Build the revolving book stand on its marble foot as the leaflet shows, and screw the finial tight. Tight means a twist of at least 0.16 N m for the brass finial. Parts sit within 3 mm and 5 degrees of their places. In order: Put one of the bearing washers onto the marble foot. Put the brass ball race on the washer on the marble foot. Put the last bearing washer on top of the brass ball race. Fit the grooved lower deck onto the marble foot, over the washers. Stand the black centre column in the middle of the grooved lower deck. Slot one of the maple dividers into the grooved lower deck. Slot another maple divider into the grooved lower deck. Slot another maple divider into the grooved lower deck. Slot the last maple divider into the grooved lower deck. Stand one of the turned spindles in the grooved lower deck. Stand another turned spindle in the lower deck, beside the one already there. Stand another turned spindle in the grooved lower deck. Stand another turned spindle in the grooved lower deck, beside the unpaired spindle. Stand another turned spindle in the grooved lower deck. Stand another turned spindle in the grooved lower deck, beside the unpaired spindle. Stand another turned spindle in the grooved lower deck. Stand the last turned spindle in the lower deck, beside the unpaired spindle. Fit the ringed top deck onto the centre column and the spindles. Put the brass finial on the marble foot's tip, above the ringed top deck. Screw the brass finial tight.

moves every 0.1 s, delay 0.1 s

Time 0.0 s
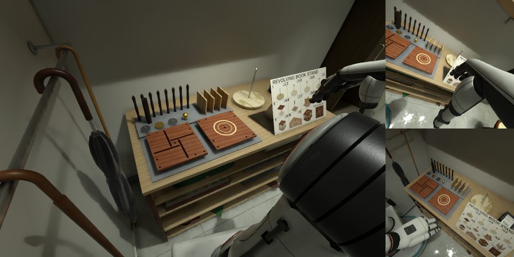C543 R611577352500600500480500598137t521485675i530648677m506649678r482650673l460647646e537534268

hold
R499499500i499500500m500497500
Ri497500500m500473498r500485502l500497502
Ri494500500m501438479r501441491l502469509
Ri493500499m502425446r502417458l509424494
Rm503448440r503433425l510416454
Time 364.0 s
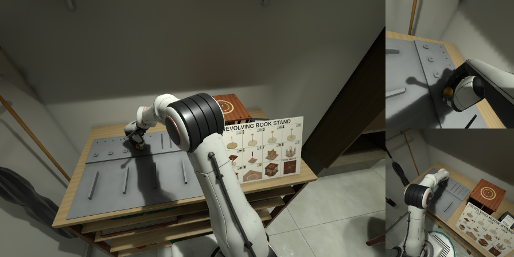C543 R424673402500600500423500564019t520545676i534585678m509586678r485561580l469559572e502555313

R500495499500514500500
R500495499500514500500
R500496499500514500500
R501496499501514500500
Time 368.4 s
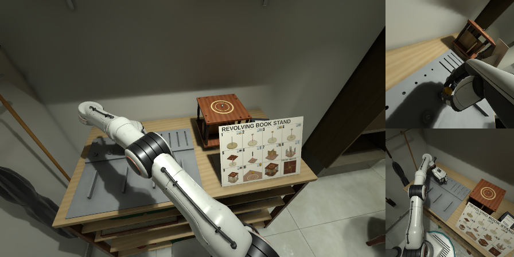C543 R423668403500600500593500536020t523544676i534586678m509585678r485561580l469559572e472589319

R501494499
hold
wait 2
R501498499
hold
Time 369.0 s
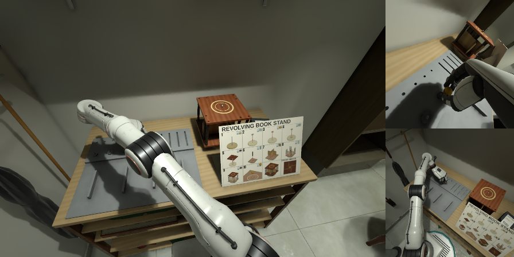C543 R423666403500600500593500536020t523544676i534585678m509585678r485561580l469559572e472588319

hold
hold
R512491504500495500500
R524483510500490500500
R535473516500486501500
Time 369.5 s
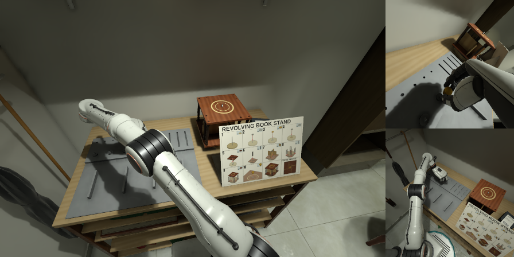C543 R426664404500600500591500541020t523544676i534585678m509585678r485561580l469559572e473586318

R539469519500483501500t499518494m500493497
R541466520500482500500
R541466520500482500500
R541467521501481500500
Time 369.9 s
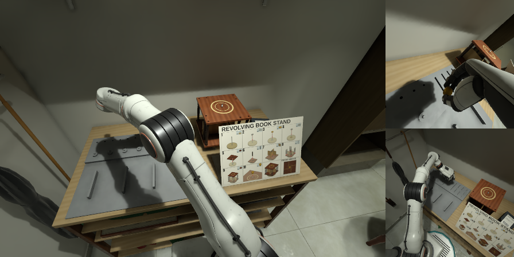C543 R443652413500600499578501563020t521544676i534585678m509586678r485561580l469559572e487566315

R541467521501481500500
R540468521501482500500
R541468522501483500500
R542469521501482500500
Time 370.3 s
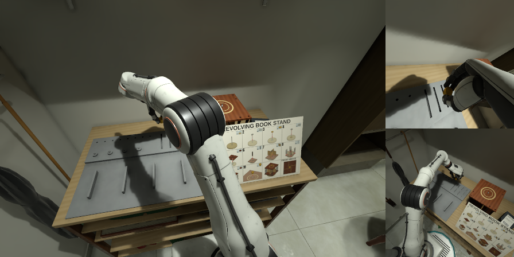C543 R460638422499600499556501583020t521544676i534585678m509586678r485561580l469559572e501553310

R544470521501482500500
R545472519501482500500
R545474517501482500500t502518495
R547475515501482500500
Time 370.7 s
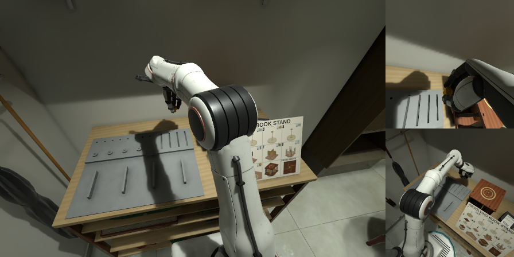C543 R478627431500600499531501595020t521544676i534585678m509586678r485561580l469559572e514547306

R546478512501483501500
R545481509501483501500
R543484506501484500500
R542487504500485500500
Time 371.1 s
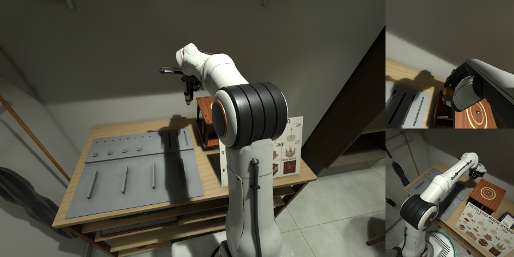C543 R497618437500600500504500600020t521544676i534585678m509586678r485561580l469559572e523543304

R540490501500486501500
R540491499500486501500
R540492498500485500500
R540494497500485500500
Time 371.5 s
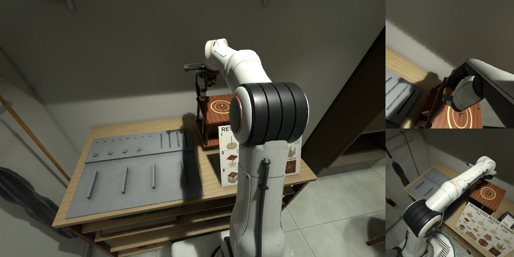C543 R514614437500600500482500598020t521544676i534585678m509586678r485561580l469559572e531543303

R541496496500485501500
R542497495500484501500
R541499494500484500500
R534501495499488500500
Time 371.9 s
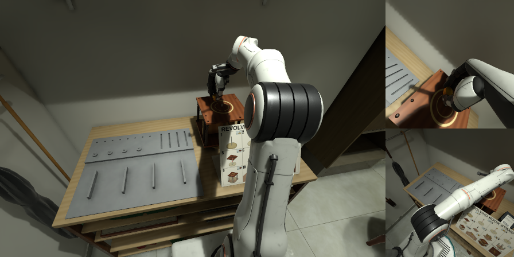C543 R532613436500600501458499591020t521544676i534585678m509586678r485561580l469559572e537544305

R525501497499491500500
R513500498499495500500
hold
hold
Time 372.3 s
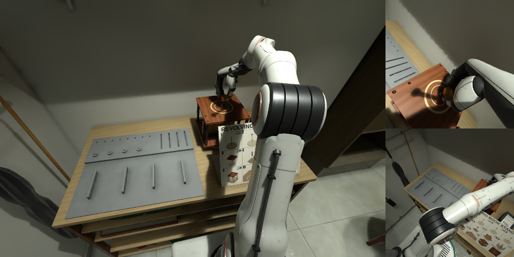C543 R541613435500600500448500585020t521544676i534585678m509586678r485561580l469559572e542546309

Rt503518495i497489496
hold
hold
hold
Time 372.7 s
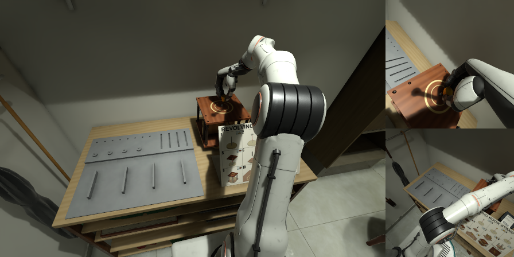C543 R541613435500600500448500586020t522544676i534585678m509586678r485561580l469559572e542546309

hold
R499499499
hold
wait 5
R499506499
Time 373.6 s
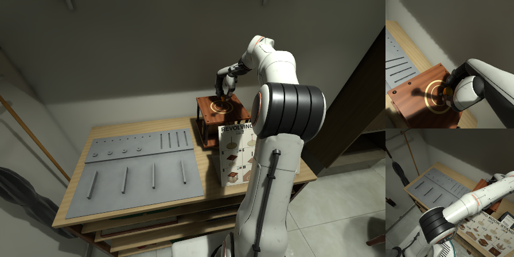C543 R541613435500600500448500586020t522544676i534585678m509585678r485561580l469559572e542546309

R498512500
R498513501
R499509500
R500507499
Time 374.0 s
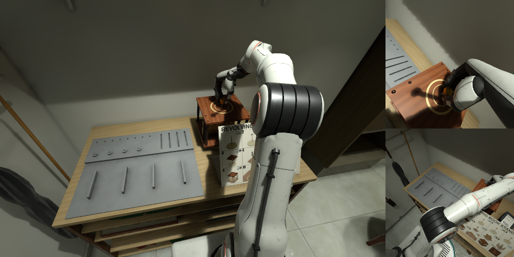C543 R540618436500600499448501586020t522544676i534585678m509585678r485561580l469559572e542546309

R500506499
hold
hold
hold
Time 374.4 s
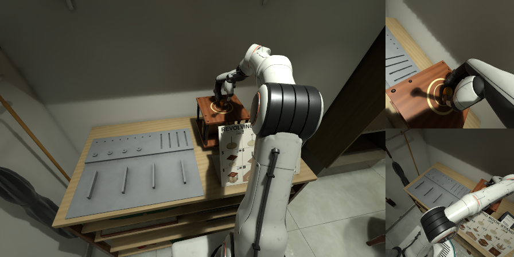C543 R540621436500600499448500586020t522544676i534585678m509585678r485561580l469559572e542547310

R500499499501506500500
R500500499500513500500t502517495i498490497
R500500499500520500500t501516496m500494498
R500500499500524499500
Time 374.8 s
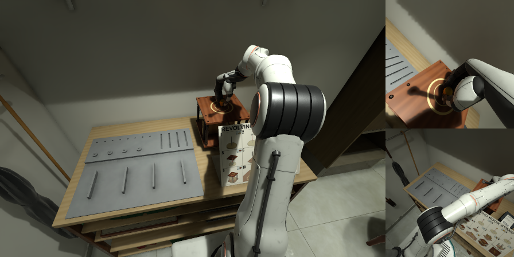C543 R540621436499600499460500592020t522544676i534585678m509585678r485561580l469559572e541545308

R500500498500526499500i498491497
R499500498500526499500t501515496
R499500499501526499500
R499500499500525499500t502515496
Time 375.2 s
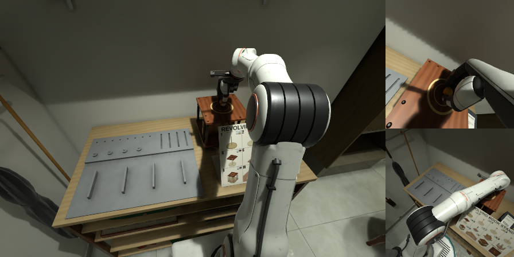C543 R540621436499600500499500600020t521544676i534585678m509585678r485561580l469559572e537542302

R499500499500525499500
R499500499500527499500
R499500499500528499500
R499500499499529499500
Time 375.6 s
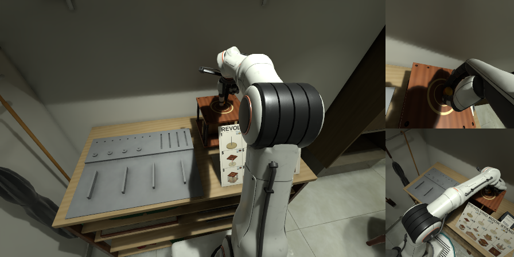C543 R540621436499600501538500593020t521544676i534585678m509585678r485561580l469559572e534541301

R498500499499534499500
R499500500499540499500
R499500500499542499500
R499500500499541499500
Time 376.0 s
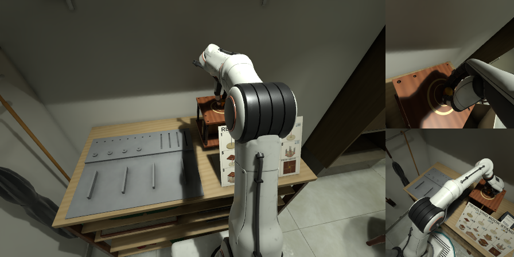C543 R540621436499600501581500559020t521544676i534585678m509585678r485561580l469559572e529545308

R499500500499540499500
R499500500498536499500
R500500500498532500500
R500500499498528500500t502509498i499495499m500496499
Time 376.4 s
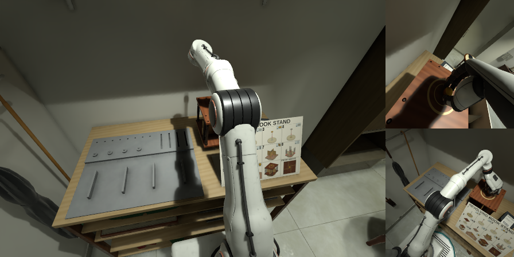C543 R540621436500600501600500505020t520544676i534585678m509586678r485561580l469559572e524557324

R500500499498521500500t501501500i500499500m500499500
R500501499499514500500t500499500i500501500m500501500
Rt500499500i500501500
R500501499499501501500t501498500i500502500m500502500
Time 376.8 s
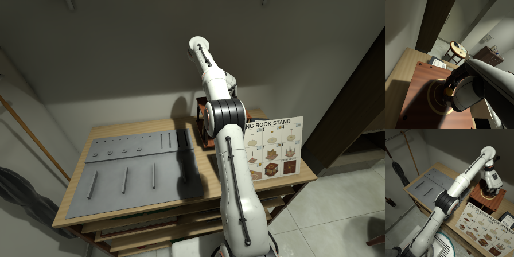C543 R540621436501600501597499477024t520542677i534586678m509588679r485561580l469559572e522571336

R499500498499500501500t501498500i500503500m500502500
Rt501496500i500507500m500506499r500499502l501498503
Rt501498500i500505500r501495505l500499505
R501500499t501500500r500497508l501496506
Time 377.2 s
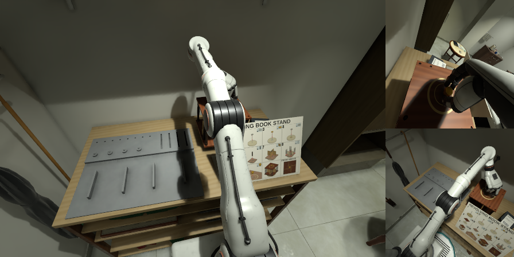C543 R540621436500600500597500477032t521539677i534591678m509592678r486560581l469558574e522573337

Rm500501500r500499505l501498507
Rm500499500r500500503l501499505
Rr500500503l500501504
Rr500500503l501500503
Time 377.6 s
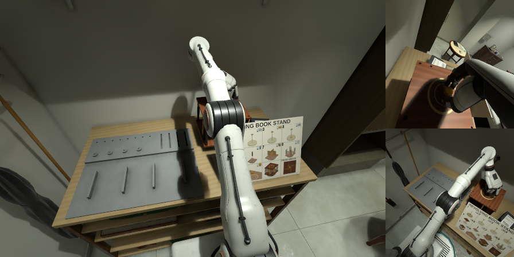C543 R540621436500600500597500477033t521539677i534593678m509594678r486557588l469555582e522573338

Rr500500503
Rr500500503
Rr500500503l500500501
R500499498500498500500t500501500
R499498498500492500500
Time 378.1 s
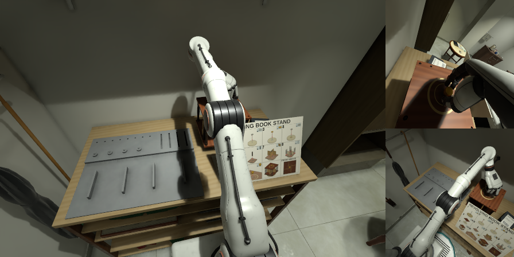C543 R540621436500600500597500477033t521539677i534593678m509593678r486557593l470555584e522573338

R499497498500485500500
R499497498500477500500
R499498498501471501500
R499498498501467501500
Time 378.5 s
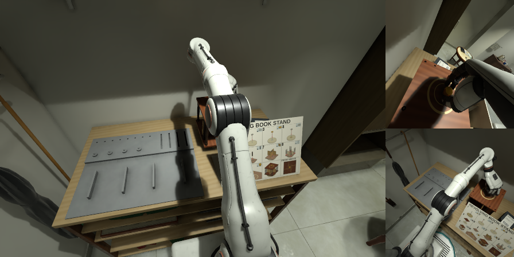C543 R540621436500600499600500499032t521540677i534593678m509593678r486557594l469555585e523563330

R500498498501464501500
R500498498502461501500
R501498497502458501500
R501498497502457501500
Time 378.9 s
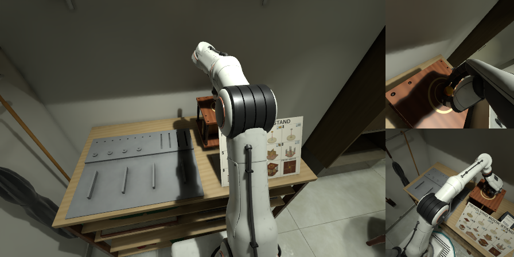C543 R540622436500600498586501551032t521540677i534593678m509593678r486557594l469555585e527548313

R502498498502462501500
R502497498502468501500
R501498498502471501500
R502498498501472501500
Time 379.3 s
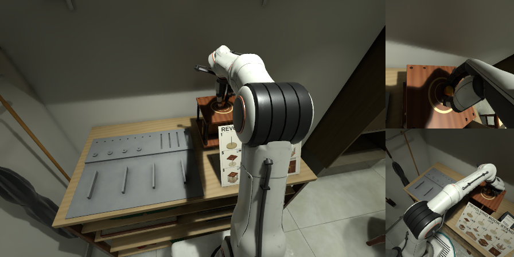C543 R540621435500600498544501590032t521540677i534593678m509593678r486557594l469555585e532542302

R503498498501473501500
R503498499501474501500
R502499499501475501500
R502499499501474501500
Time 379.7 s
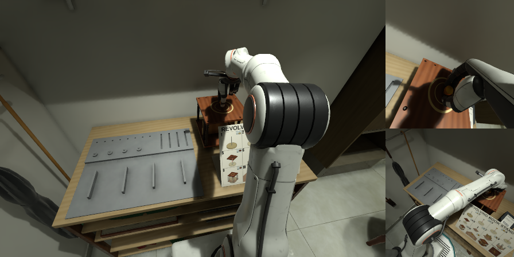C543 R540621435501600499504501600032t521540677i534593678m509593678r486557594l469555585e536541301

R502499499500473502500
R502498500500473502500
R501499500500472502500
R501499499500470501500
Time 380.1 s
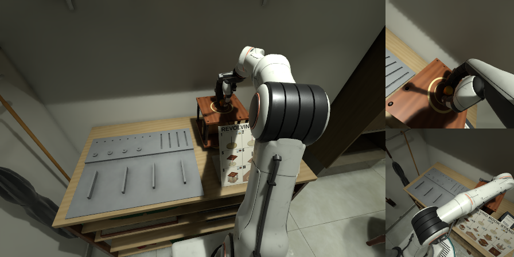C543 R540621435501600499464501593032t521540677i534593678m509593678r486557594l469555585e540544305

R502499499500466501500
R501500499499463502500t500501500i500497500m500498500
R501500500499463502500t500505500i500494500m500495500
R501500500499464501500i500494500m500495500
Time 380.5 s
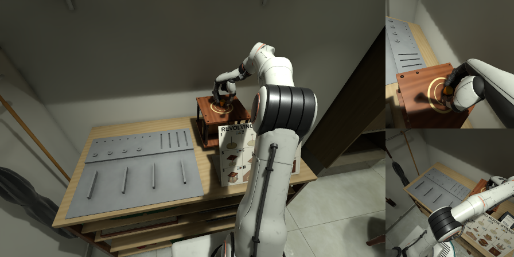C543 R540621435501600500424501564031t521540677i534592678m509593678r486557594l469555585e545552317

R501500499499470501500t500504500i500498500m500495500
R501500498498479501500t500504500i499499499m500501500
R501500498498492500500t500503499i499495499m500498499l501500499
R500500498498505500500t500508498i499491498m500495498r500501497l501501497
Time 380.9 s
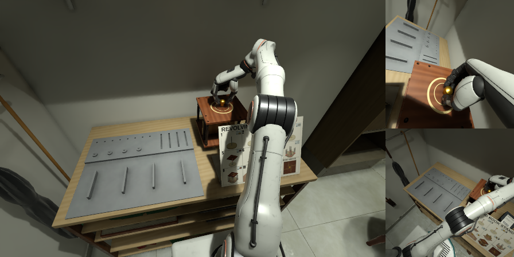C543 R541621436500600501403500526024t522545677i534590679m509589679r486557594l469555585e550566331

R500500498499517500500t501512496i498488497m500491497r500500496l501501496
R501500498500527500500t502514496i498490497r500500496l501501496
R501499497501533500500r500500496l501501496
R501499497501537500500r500500496l501501497
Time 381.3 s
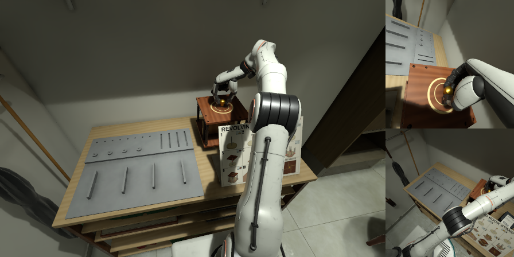C543 R540621435500600499411500546021t520546676i534587679m509588678r486557590l470556581e548559325

R500499497501538499500r500501496l500501497
R500499497501535499500r500501496l500500497
R500499498502531499500t503513496r500501496l500501497
R500499498502528499500
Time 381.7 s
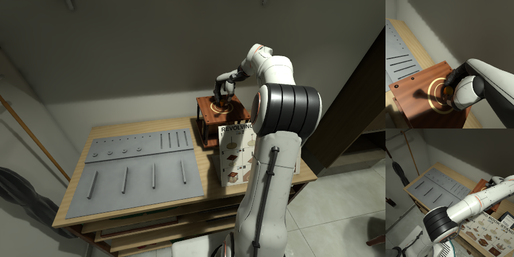C543 R540621435499600498448501585021t520546676i534588679m509589678r486558585l470558577e543547310

R500499497501527499500r499501497l500501497
R500499498500527499500
R499498498500526498500r499502498l500501498
R499498498500526498500
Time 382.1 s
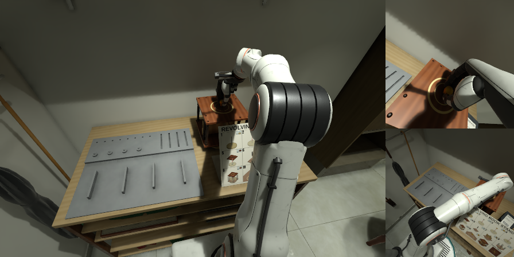C543 R540621435498600499488501599021t521546676i534588679m509588678r486559581l469559573e538542302

R499498498500526499500
R499499498500526499500
R499499498500527499500
R499498499500528499500
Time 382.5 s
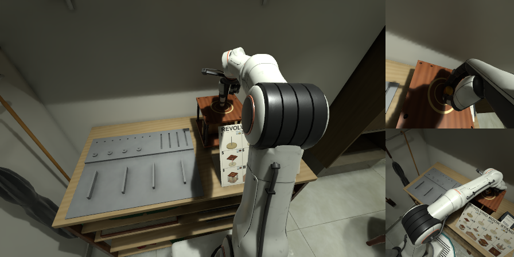C543 R540621435498600500527501596021t521546676i534588679m509588678r486560580l469560572e534541300

R499498499500531498500
R499498499499537498500
R499498500499542499500
R499498500499542499500
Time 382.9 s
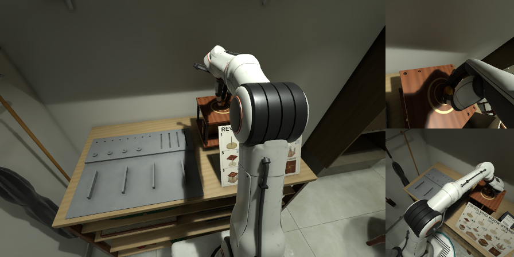C543 R540621435499600501569500572021t521546676i534588679m509588678r486560580l469560572e530544305

R499498500499540499500
R499499500499538499500
R500499500499534499500
R501498499499532500500t503512497i499492498r500501499
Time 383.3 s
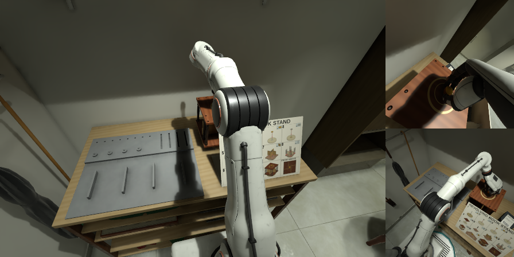C543 R540621435499600501598500520021t521546676i534588679m509588678r486560580l469560572e525554321

R500498499499526500500t501506499i499497499m500497499
R500499499499519500500t499500500i500501500m500501500r500499500
R500499499499511500500t500499500r500499500
Rt500499500i500502500m500502500
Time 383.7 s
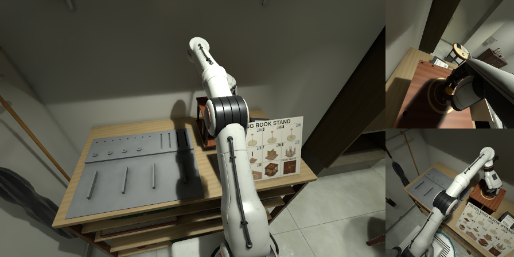C543 R540621436500600501598500480023t521545676i534588679m509589678r486560580l469560572e522569335

Rt501498500i500502500m500502500
Rt500497500i500503500m500503500
hold
Rt500499500i499503500r500500505l500499502
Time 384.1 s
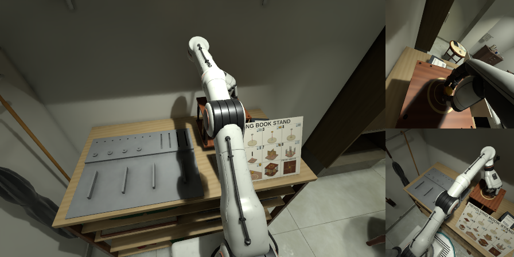C543 R539621436500600501597500477028t521542676i534591679m509592678r486560580l469560572e522572337

Rt501499500i499501500r500499505l501497508
Ri500500499r500498510l501498505
Rl501497505
Rr500499507l501498504
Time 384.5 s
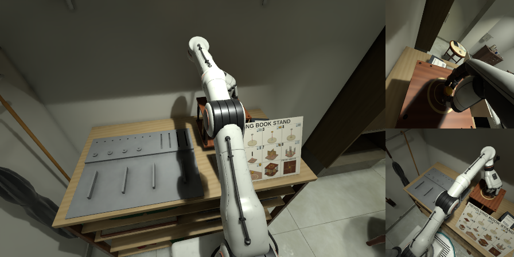C543 R539621436500600500597500477031t521541676i534593678m509593678r486558586l469557578e522572337

Rr500500503l501498504
Rr500500502l501500503
R501499499500498500500r500500501
R500499499500492500500l500501502
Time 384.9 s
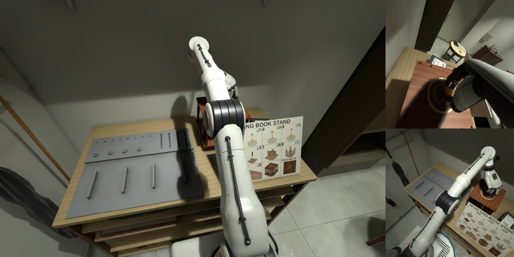C543 R539621436500600500597500477031t522541676i534593678m509593678r486557593l470555583e522572337

R500498498500485500500
R500498498500477500500
R500498498501471500500
R499498498501467501500
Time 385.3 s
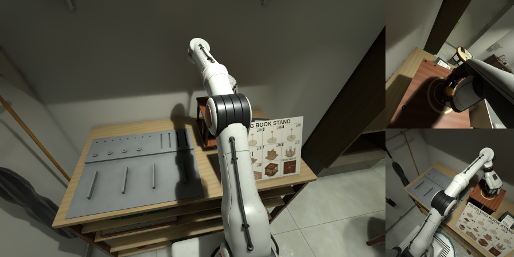C543 R540621436500600499600500499031t522541676i534593678m509593678r486557594l470555585e523563329

R500498498501464501500
R501498498501461501500
R501498498502459501500
R501498498502457501500
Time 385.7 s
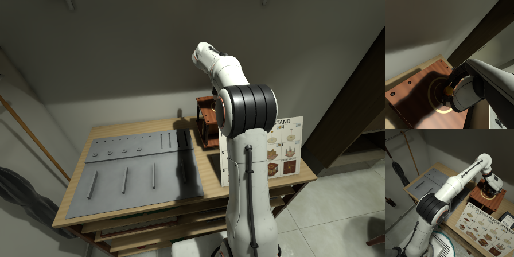C543 R540622435500600498586501551031t522541676i534593678m509593678r486557594l470555585e527548313

R501498497502461501500
R501498498502467501500
R502498498502471501500
R502499498501472501500
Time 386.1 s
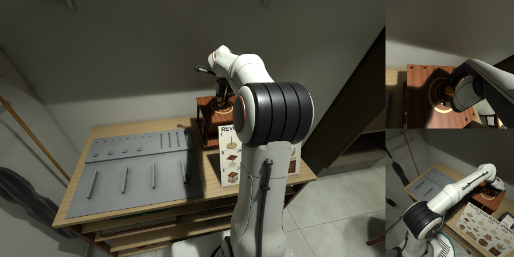C543 R539622435500600498544501590031t522541676i534593678m509593678r486557594l470555585e532542302

R502498498501473501500
R502498499501475501500
R503499499501475502500m500499499
R502499499501474502500
